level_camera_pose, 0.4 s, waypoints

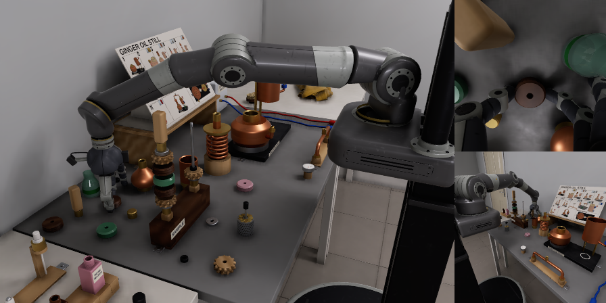R -347 673 1044, 0 100 -1, -14 1 99, 47, tips 0 -37 175, 30 101 173, 0 33 178, -30 100 174. Base. Camera 1477, 0 44 90, 100 0 0
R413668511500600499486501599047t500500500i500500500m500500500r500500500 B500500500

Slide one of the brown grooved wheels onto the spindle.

R414660513500600499483501598032t500512497i500494503m500482495r500495502
